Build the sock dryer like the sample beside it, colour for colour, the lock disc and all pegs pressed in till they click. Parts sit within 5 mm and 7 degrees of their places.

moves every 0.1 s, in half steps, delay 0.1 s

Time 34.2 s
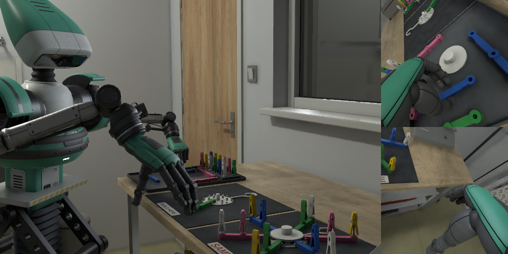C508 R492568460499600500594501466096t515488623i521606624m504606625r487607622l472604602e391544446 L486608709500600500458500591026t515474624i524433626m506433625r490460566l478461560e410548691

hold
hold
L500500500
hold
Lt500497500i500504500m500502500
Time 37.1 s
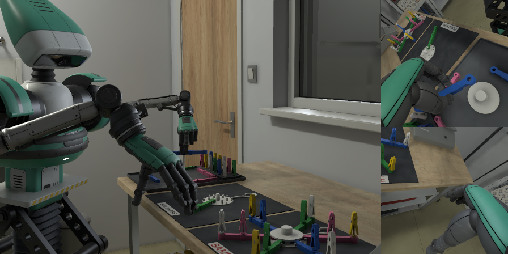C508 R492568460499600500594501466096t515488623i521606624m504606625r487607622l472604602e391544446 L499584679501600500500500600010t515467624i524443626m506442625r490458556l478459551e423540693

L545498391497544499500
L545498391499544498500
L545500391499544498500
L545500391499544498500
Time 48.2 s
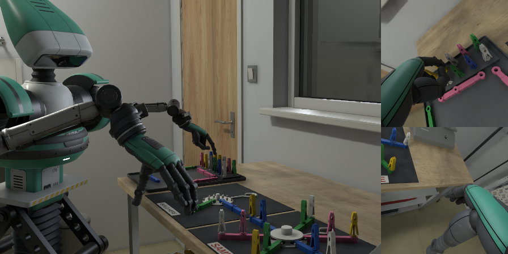C508 R492568460499600500594501466096t515488623i521606624m504606625r487607622l472604602e391543446 L508592705500600500409500458000t532422595i529390622m505460564r490462559l478463555e399543690

L482556504
L498556501
L503546501e504508500
L500532500e506512499
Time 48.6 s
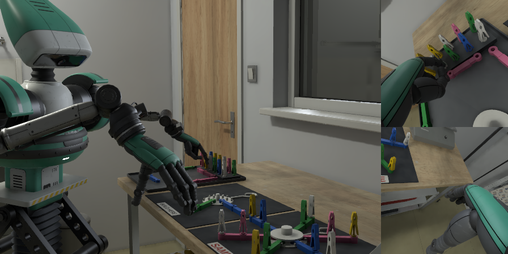C508 R492568460499600500594501466096t515488623i521606624m504606625r487607622l472604602e391543446 L504602706500600500409500458000t532422595i529390622m505460564r490462559l478463555e398543689

L495522498
L491512495
L488506493
L483504493i500501500e488490497
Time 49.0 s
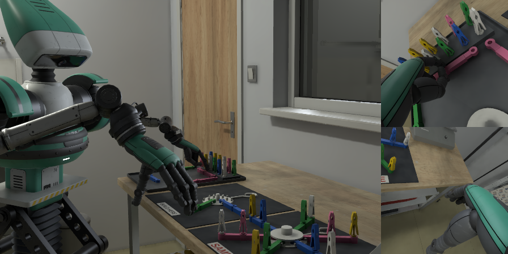C508 R492568460499600500594501466096t515488623i521606624m504606625r487607622l472604602e391544446 L503608705500600500409500458000t532422595i529389621m505460564r490462559l478463555e397545688

L480502492i500501500e488482499
L480502492i500503501e487476500
L483500493i500503501e487482500
L486492494i499505502e490480498
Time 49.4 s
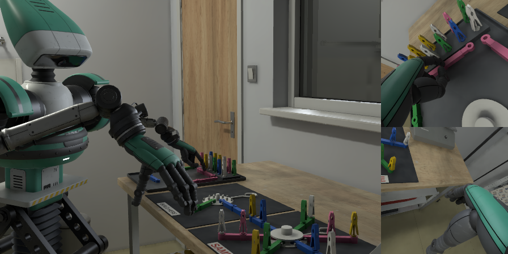C508 R492568460499600500594501466096t515488623i521606624m504606625r487607622l472604602e391543446 L499608704501600500409501458000t532422595i529387620m505460564r490462559l478463555e393541688

L497474495i499505502e500466504
L516450492i500501500
L537432489i500499500
L555424484
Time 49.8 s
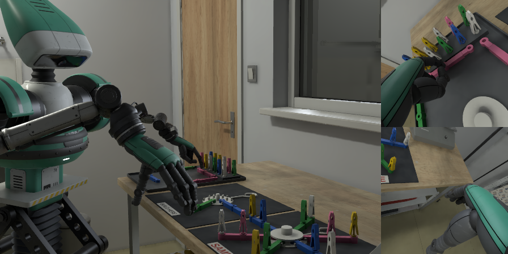C508 R492568460499600500594501466096t515488623i521606624m504606625r487607622l472604602e391544446 L499602702500600500409500458000t532422595i528392622m505460564r490462559l478463555e394536689

L557428485i500499500
L546446489
L527468491
L510486497
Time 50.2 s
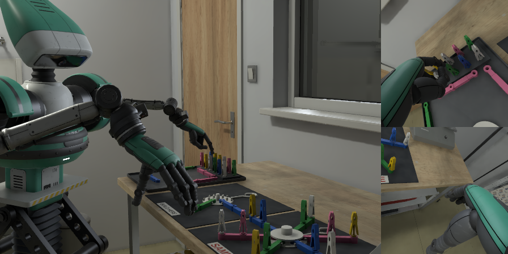C508 R492568460499600500594501466096t515488623i521606624m504606625r487607622l472604602e391544446 L510588699500600500409500458000t532422595i529390622m505460564r490462559l478463555e403533692

hold
hold
hold
Lt500502502m500500501
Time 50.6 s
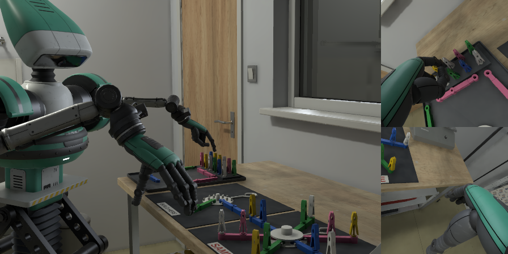C508 R492568460499600500594501466096t515488623i521606624m504606625r487607622l472604602e391544446 L512586699500600500409500458000t532422595i529390622m505460564r490462559l478463555e404533692

Lt499516516i499501501m500501512
Lt494543530i497502502m500491539r500500502
Lt488569527i496504502m500459556r500499504l501500501
Lt485571512i496504502m502436545r500498506l501499504
Lt488549499i498502501m501451521
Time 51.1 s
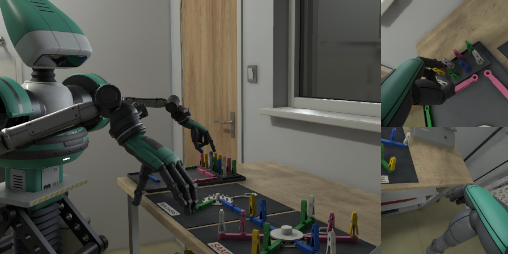C508 R492568460499600500594501466096t515488623i521606624m504606625r487607622l472604602e391544446 L512586699500600500409500458046t524476627i525393624m506438617r490462562l479463556e404533692

Lm500470502r500499503
hold
Lt499503499l500499501
L500496500t500491501i500505501m500506499
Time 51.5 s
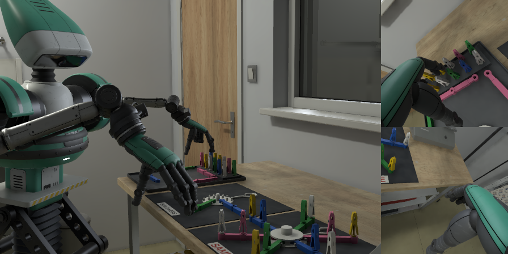C508 R492568460499600500594501466096t515488623i521606624m504606625r487607622l472604602e391544446 L512586699500600500409500458096t515511623i524394624m506395626r490460566l479462559e404533692

L500492500t500485501i500511501m500511500e500504500
L500488500t500486501i500512501m500512500e500504500
L500488500t500489500i500512500m500512500e500504500
L500490500t500488500i500511500m500512500
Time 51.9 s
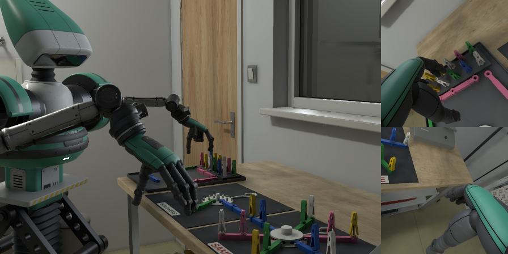C508 R492568460499600500594501466096t515488623i521606624m504606625r487607622l472604602e391543446 L512584699500600500409500458075t515497625i524406626m506406625r490460566l478461560e404534692

Lt500488500i500511500m500512500
Lt500489500i500511500m500512500
Lt500490500i500511500m500512500
Lt500491500i500512500m500511500
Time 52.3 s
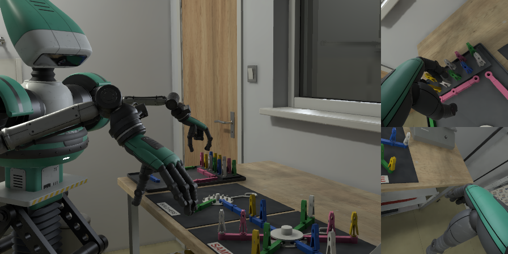C508 R492568460499600500594501466096t515488623i521606624m504606625r487607622l472604602e391543446 L512583699500600500409500458050t515484625i524419626m506420625r490460566l478461560e404534692

Lt500500499i500502500m500501500
Lt500494499i500504499m500504499r500499498l501500498
Lt500497500i500503500m500503500r500499500l501500500
Lt500498500i500503500m500502500
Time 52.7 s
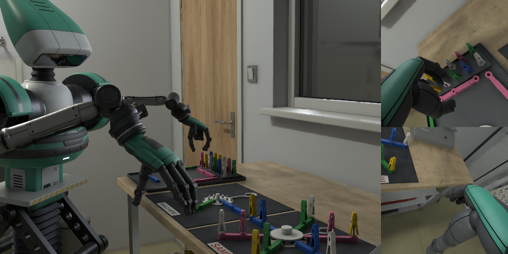C508 R492568460499600500594501466096t515488623i521606624m504606625r487607622l472604602e391543446 L512583699500600500409500458032t515476624i524429625m506429625r490460565l479461559e404534692

Lm500501500r500500501l500500501
Lt500498500i500501500m500501500
Lt500493499i500504499m500504499r500500498l500500499
Lt500499500i500501500m500501500r500501500l500501500
Lt500502500m500499500r500500501l500500501
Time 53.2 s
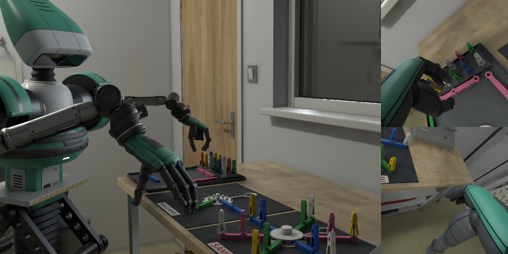C508 R492568460499600500594501466096t515488623i521606624m504606625r487607622l472604602e391543446 L512583699500600500409500458023t515472624i524433625m506433625r490459565l479461559e404534692

Lr500500501l500500501
L500500500
L500510500
L500526500
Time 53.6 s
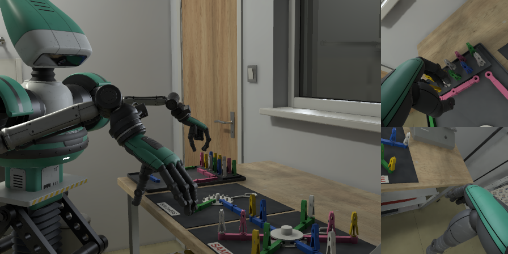C508 R492568460499600500594501466096t515488623i521606624m504606625r487607622l472604602e391543446 L512584699500600500409500458028t515475624i524432625m506432625r490460566l479461560e404534692

L500544500
L500560500
L499560498
L500546500e504512500
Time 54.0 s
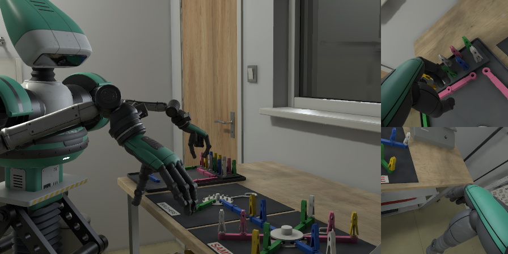C508 R492568460499600500594501466096t515488623i521606624m504606625r487607622l472604602e391543446 L512594699500600500409500458028t515475624i524432625m506431625r490460566l479461560e405534692

L498526501
hold
hold
L500500500
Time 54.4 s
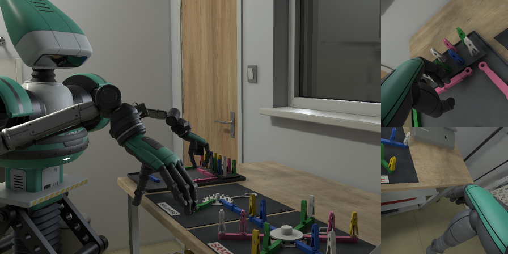C508 R492568460499600500594501466096t515488623i521606624m504606625r487607622l472604602e391544446 L512599699500600500409500458028t515475624i524432625m506431625r490460566l479461560e405535692

hold
L500496500
L500490500
L500480500
L500470500
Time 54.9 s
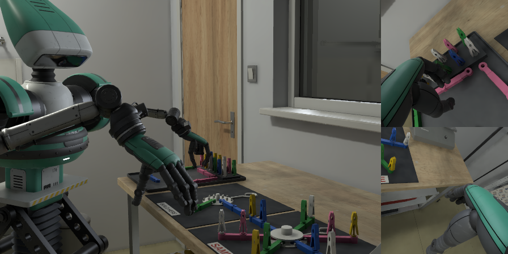C508 R492568460499600500594501466096t515488623i521606624m504606625r487607622l472604602e391544446 L512598699500600500409500458028t515475624i524432625m506431625r490460566l479461560e405535692

L504464503
L510462506
L520466508
L528476513
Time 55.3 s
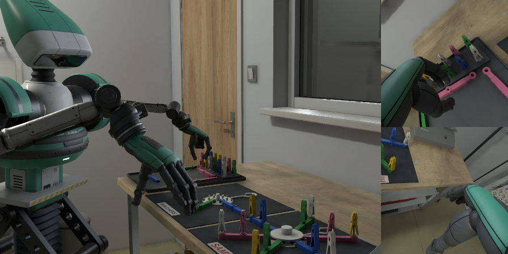C508 R492568460499600500594501466096t515488623i521606624m504606625r487607622l472604602e391544446 L513591700500600500409500458028t515475624i524432625m506431625r490460566l479461560e405534692

L531486514
L526494512
L515498508
L506500504
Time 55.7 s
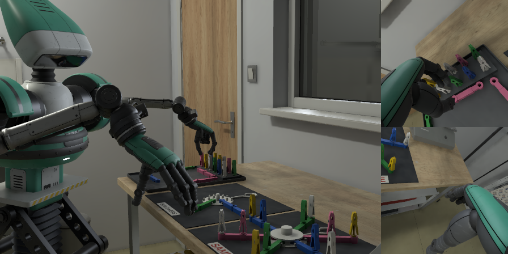C508 R492568460499600500594501466096t515488623i521606624m504606625r487607622l472604602e391544446 L518588702500600500409500458028t515475624i524432625m506431625r490460566l479461560e411533693

hold
hold
hold
Lt504498501i500495501m500499501
Lt528485498i502478500m501486504r500501505l500500501
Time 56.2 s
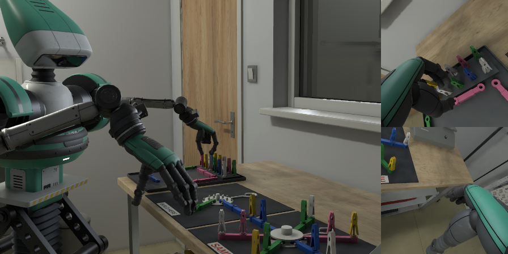C508 R492568460499600500594501466096t515488623i521606624m504606625r487607622l472604602e391544446 L519588703500600500409500458028t515475624i524432625m506431625r490460566l479461560e412533693

Lt547466485i503451491m500461503r498491534l500500514
Lt545449468i502442479m499432487r493449553l493478540
Lt519442457i500454477m498437476r493404529l483435535
Lt494454464i500474481m498463479r495413499l479424511
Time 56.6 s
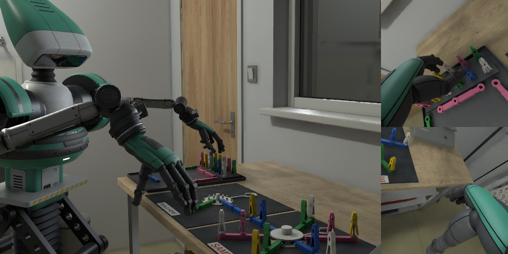C508 R492568460499600500594501466096t515488623i521606624m504606625r487607622l472604602e391544446 L519588703500600500409500458044t569433603i527375613m506374623r486431617l476451592e412533693

Lt486474481i500489490l487445488
Lt491493496i501497497m500499499l497483491
Lt498505507i501507506m500521513r501506504l500497497
Lt493512513i502514512m500577514r503554517l504522512
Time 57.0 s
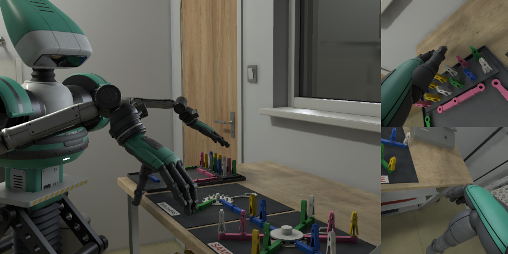C508 R492568460499600500594501466096t515488623i521606624m504606625r487607622l472604602e391544446 L519588703500600500409500458026t558400578i527360602m505358612r483364606l459385593e412533693

Lt484517515i502527518m501602475r506594490l513562505
Lt476517511m501576441r506584449l518575472
Lt482512506r503542443l511550452
Lt491505501i500506503r501507468l507514460
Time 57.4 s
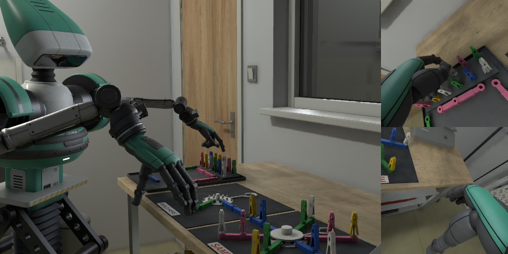C508 R492568460499600500594501466096t515488623i521606624m504606625r487607622l472604602e391544446 L519588703500600500409500458000t537418594i529386619m505460577r490463580l474460582e412533693

Lt498503500m500499494
Lt500502500r500499495l501499495
L490502503
L471506505r500499497e473510495
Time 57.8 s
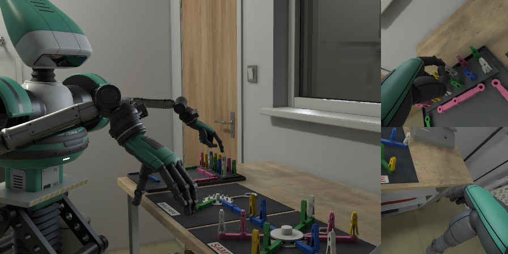C508 R492568460499600500594501466096t515488623i521606624m504606625r487607622l472604602e391544446 L519588703500600500409500458000t533422594i529390621m505460564r490463561l478463555e412533693

L449514509
L430524512
L435536512
L460548509
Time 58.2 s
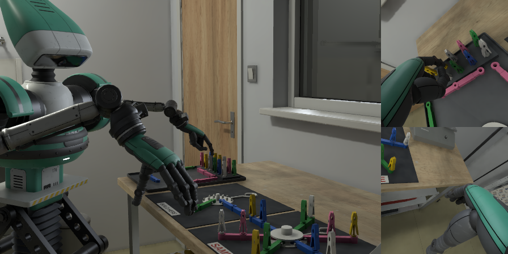C508 R492568460499600500594501466096t515488623i521606624m504606625r487607622l472604602e391544446 L506593705500600500409501458000t533422594i529390621m505460564r490463559l478462554e399534691

L485556505e496512497
L497556504e507512501
L503546501e510512502
L500532500
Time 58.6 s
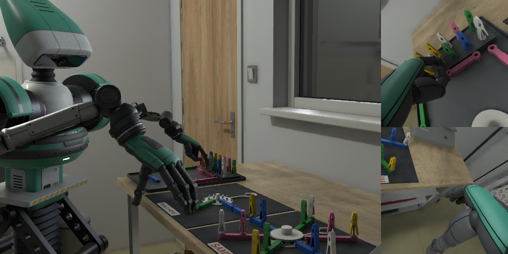C508 R493568460499600500594501466096t515488623i521606624m504606625r487607622l472604602e391544446 L504605706500600500409500458000t533422595i529390621m505460564r490463559l478462554e399536690

L495520498
L490512494
L488506493
L483504493i500502501
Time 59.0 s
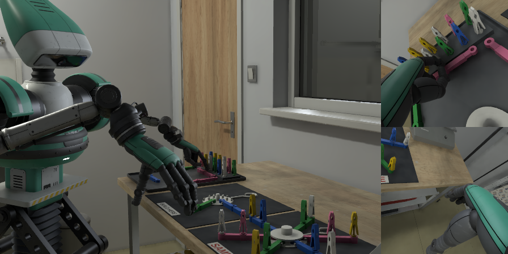C508 R492568460499600500594501466096t515488623i521606624m504606625r487607622l472604602e391543446 L502608705501600500409501458000t533422595i529388620m505460564r490463559l478462554e398537690

L480502492
L480502492i500504502
L481500494499500503500i500505502
L484492494i499506502
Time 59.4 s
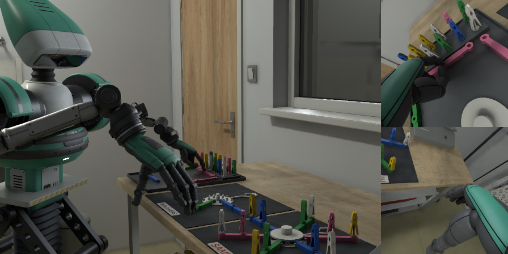C508 R492568460499600500594501466096t515488623i521606624m504606625r487607622l472604602e391544446 L499608703501600500409501458000t533422595i529387620m505460564r490463559l478462554e394536689

L497474495
L517450494i500501500e504494503
L537432489i500498500
L555422484i500498499
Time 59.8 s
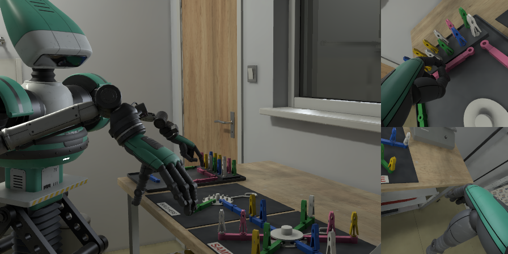C508 R492568460499600500594501466096t515488623i521606624m504606625r487607622l472604602e391544446 L500600702500600500409500458000t533422595i529392622m505460564r490462559l478462554e394535689

L558428483
L545446487
L526468494
L510486497
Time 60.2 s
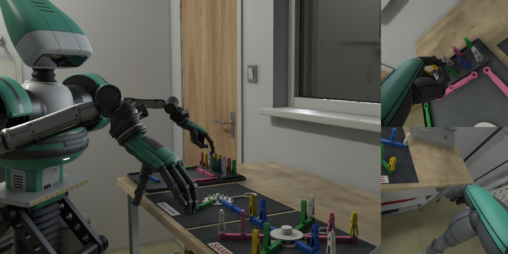C508 R493568460499600500594501466096t515488623i521606624m504606625r487607622l472604602e391544446 L511587699500600500409500458000t533422595i528391621m505460564r490462559l478462554e403533692

hold
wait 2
Lt500501502
Lt499514514i499501501m500503511
Lt494543530i497502502m500490540r500500501l501500501
